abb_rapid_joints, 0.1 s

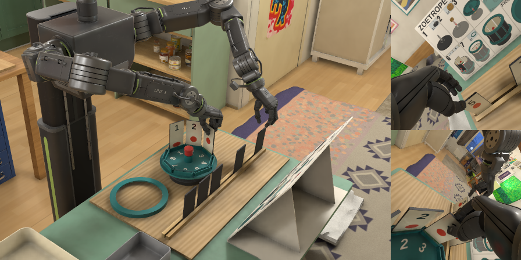R joints 108 18 -120 99 99 -22 2, 498 76 151, 8 8 -99, 28 96 10, 0, tips 13 32 104, 20 44 106, 6 43 106, -9 36 47, -18 35 43. L joints 111 50 -125 100 65 -47 64, 598 247 144, 0 -1 -100, -100 -1 0, 18, tips 13 -24 104, 20 -54 105, 6 -54 105, -8 -34 55, -18 -33 50. Torso joints 759. Base. Camera 1185 -995 943, -48 70 -53, 81 59 4
T_ROB_R: MoveAbsJ [107.8,18.1,-119.5,98.7,99.2,-22.1,2.4], vmax, fine, tool0;
T_ROB_R: g_MoveTo 0.0;
T_ROB_R: Set_thumb [13.2,31.8,104.5];
T_ROB_R: Set_index [20.0,43.7,105.9];
T_ROB_R: Set_middle [6.1,43.2,105.7];
T_ROB_R: Set_ring [-8.9,35.9,47.0];
T_ROB_R: Set_little [-18.3,35.3,42.6];
T_ROB_L: MoveAbsJ [110.6,49.7,-124.9,99.6,65.2,-46.6,64.0], vmax, fine, tool0;
T_ROB_L: g_MoveTo 17.7;
T_ROB_L: Set_thumb [12.8,-24.0,104.2];
T_ROB_L: Set_index [19.7,-54.4,105.4];
T_ROB_L: Set_middle [5.7,-54.2,105.0];
T_ROB_L: Set_ring [-7.9,-33.6,54.9];
T_ROB_L: Set_little [-18.1,-32.9,50.2];
Set_torso [758.6];
Set_base [0.0,0.0,0.0];

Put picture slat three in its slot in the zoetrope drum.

T_ROB_R: MoveAbsJ [106.4,18.8,-118.0,98.5,101.5,-23.0,-2.3], vmax, fine, tool0;
T_ROB_R: Set_thumb [13.2,35.8,103.5];
T_ROB_R: Set_index [20.0,41.7,104.9];
T_ROB_R: Set_middle [6.1,41.2,104.7];
T_ROB_R: Set_ring [-9.1,36.1,47.0];
T_ROB_R: Set_little [-18.0,35.3,42.6];
T_ROB_L: MoveAbsJ [110.6,49.7,-124.9,99.7,65.2,-46.7,64.0], vmax, fine, tool0;
T_ROB_L: g_MoveTo 17.9;
T_ROB_L: Set_thumb [12.8,-24.5,104.2];
T_ROB_L: Set_index [19.1,-53.6,105.4];
T_ROB_L: Set_ring [-7.9,-33.6,54.2];
T_ROB_L: Set_little [-18.0,-33.0,50.3];
